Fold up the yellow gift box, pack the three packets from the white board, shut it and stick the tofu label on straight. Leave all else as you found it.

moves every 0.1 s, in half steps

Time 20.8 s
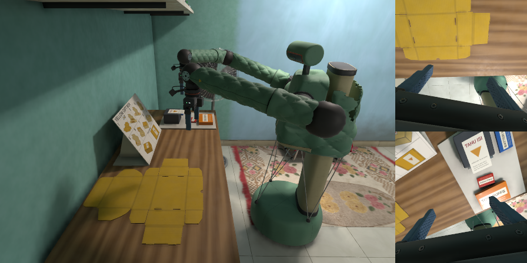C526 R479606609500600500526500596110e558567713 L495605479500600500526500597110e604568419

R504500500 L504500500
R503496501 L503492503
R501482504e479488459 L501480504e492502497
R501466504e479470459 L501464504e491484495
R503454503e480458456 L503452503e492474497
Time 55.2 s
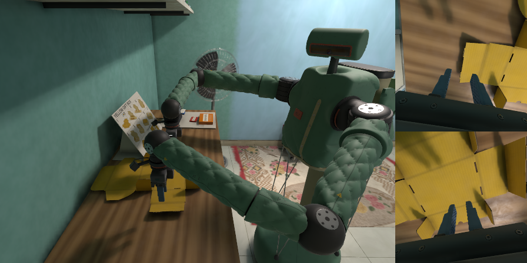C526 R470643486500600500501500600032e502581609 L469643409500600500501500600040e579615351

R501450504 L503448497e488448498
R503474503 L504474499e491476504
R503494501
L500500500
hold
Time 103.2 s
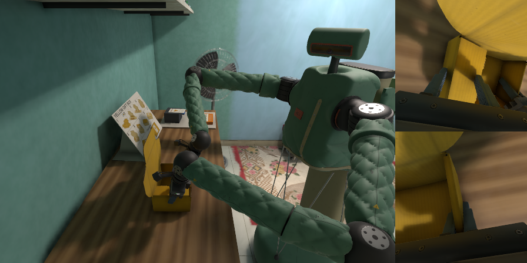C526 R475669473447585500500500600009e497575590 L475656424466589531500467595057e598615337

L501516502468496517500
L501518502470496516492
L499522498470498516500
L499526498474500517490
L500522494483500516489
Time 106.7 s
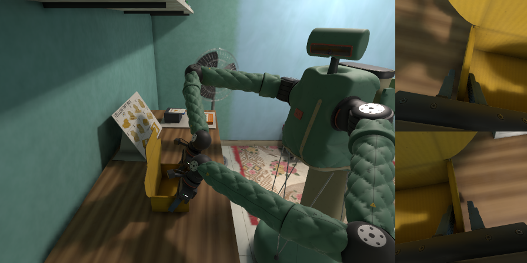C526 R475666474445583508500491600026e497572587 L475666417445584493500508600026e598615336

hold
R499502503 L498500501
R500502504 L498500501
R500502506 L499500503
R501500504
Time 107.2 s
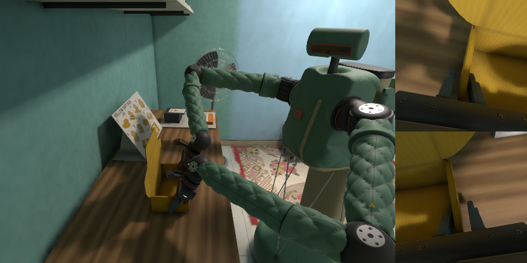C526 R474667475445583508500491600026e497572587 L474667417445583493500508600026e598615336

hold
hold
R503454503 L513464501
R507410508e508460514 L522428500e501468493
R516396519e513448527 L526412500501500497500e501458491
R521404537e517456536 L527416498505500491500
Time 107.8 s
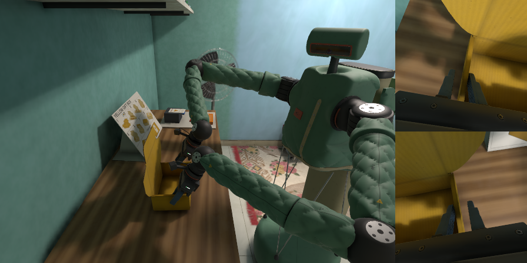C526 R476651476445583507500491600027e499563591 L477654417446584494500507600027e600608334

R524430561e520472561 L524424480512500480500
R524452587e525484578 L520430453514502471500
R521472617e532494601 L518444420515500466500
R498504494500500500500e493510483 L501502497499500498495
hold
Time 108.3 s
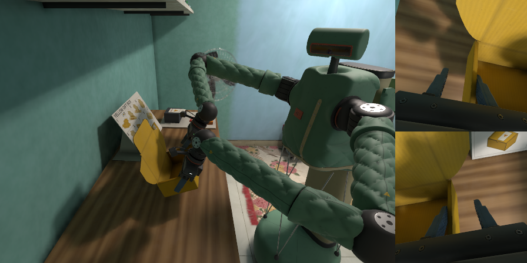C526 R481640483445584501498497600037e503559602 L482642421454589504504497600037e600604333

L499504475
hold
hold
hold
hold
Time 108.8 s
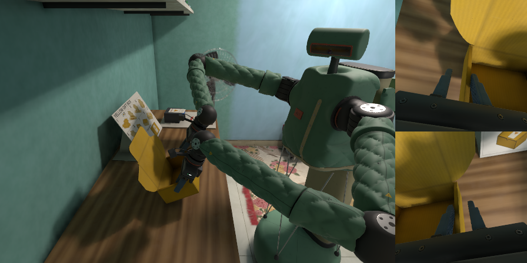C526 R480640481445584502498496600028e503558600 L481643420454589504504497600037e600603333

hold
R501514508 L498508494498500501495
R504526511 L499514496
R505532513 L499518498
R508532514 L503518497
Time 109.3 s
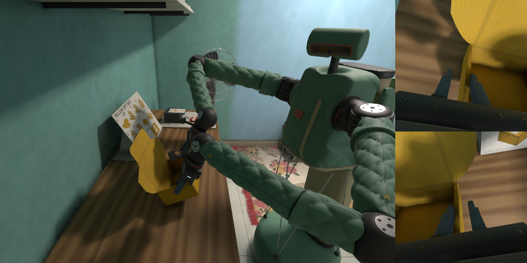C526 R481645481445584502498496600028e502561600 L481646420454589505504497600034e600605333

R518526512 L516516496
R528520510e495510487 L527514493
R532518509 L531516492
R532518509 L529518491
R527520509 L527518491496498500500
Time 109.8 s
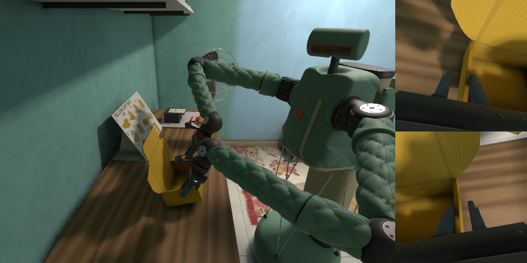C526 R487650481445583502497496600029e501563598 L487650420453588505505497600035e604607331

R523520510 L523518493
R521518509 L519518493
R517516510 L514516492e504504499
R510516509 L508516493
R504514509504500499509 L502514495497498499506
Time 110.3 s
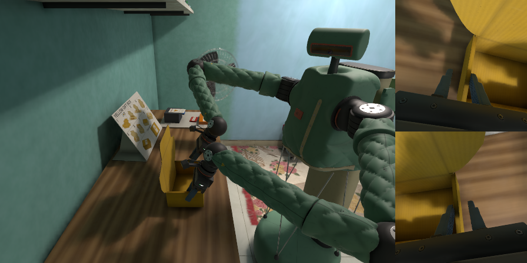C526 R492654481445583502498496600028e500566597 L492655420453588504505497600034e607608330

R502510506 L500510500
R501506502504502499522 L500504504497498499516
R501500493 L501500514
R501498491 L502496516
R502498495e497500486 L503496512
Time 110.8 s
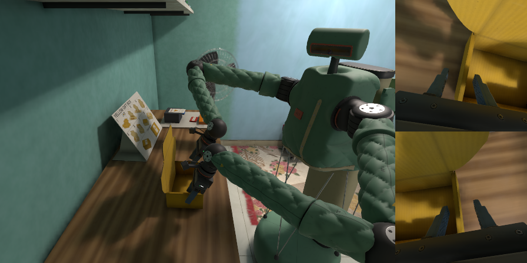C526 R492656479446584503498495600050e499567594 L491657422454589503504498600050e606609331

hold
hold
hold
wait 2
R501496502 L501496504
R503494503 L504494505
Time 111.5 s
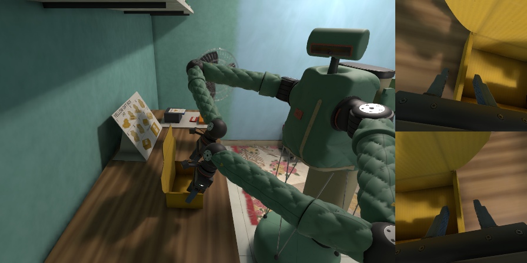C526 R492656479446584504498495600050e499566593 L492656422454589503504498600050e606609331

hold
hold
R501498502
hold
R503484503 L503482503
R510460503 L508454503
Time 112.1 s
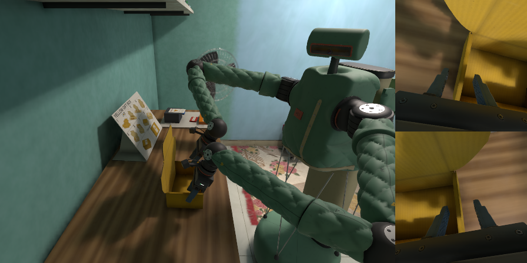C526 R492654479446584504498494600050e500565594 L492655422454589503504498600050e606609331

R513438516e509474518 L513432495
R513424544e520464550 L519428482501500497500
R510434574e528472581 L519436467504500490500
R505456595e535490598 L516450453507502480500
R499476606e541502613 L513460441510504477500
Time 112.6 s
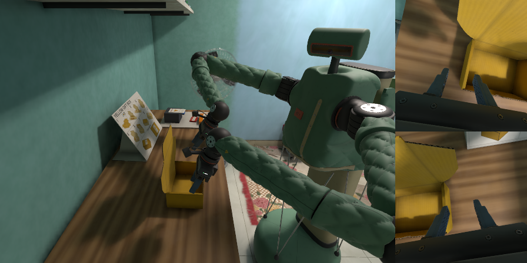C526 R495638493445584503498495600050e506557611 L496639415461592506504495600050e610601328

R492486611498502501500e548512614 L512468433511504474500
R483488608e553518612 L512472437513504473500
R474490607e559522610 L510476449511504474500
R468494603501502502497e559524599 L506484467507504480500
R463494601499502503500e563530598
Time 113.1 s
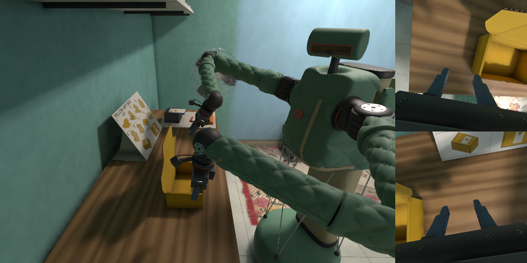C526 R489636523445583503499496600050e523561644 L499632400483597517506483598050e615597325

R459496598e564534591
R457496603498502501493e569530582 L503498501500498500500
R456496601498502501485
R459494596501502502500 L502498499
R459496598501502502493
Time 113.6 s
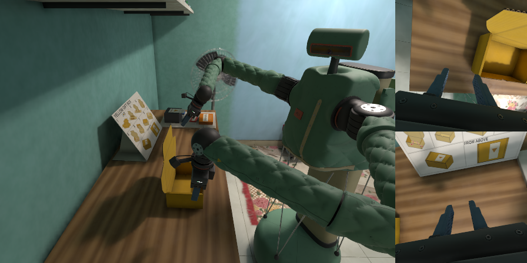C526 R477636550444583503500497600032e543571668 L499632400484597518505483598050e615597325

R456496599e562530553
R458494599499502503492e558526543
R459494598499504503500e554528539
R459496596498502501492e549528532
R456494595498502501500e545520527
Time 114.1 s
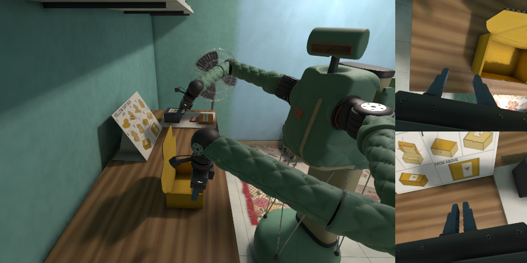C526 R464635578444583502502499600009e562580683 L498632400484597518505483598050e615597325

R455494598501502502491
R455494593501502502500
R452494595
R451492593499502503500
R443494589
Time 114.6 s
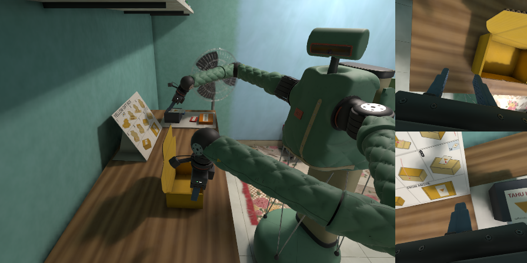C526 R450635605443582502504500600000e574586690 L498632400484597518505483598050e615597325

R434500578
R423512561498502501500
R413522541e446474472
R416526523501502502500
R430522508
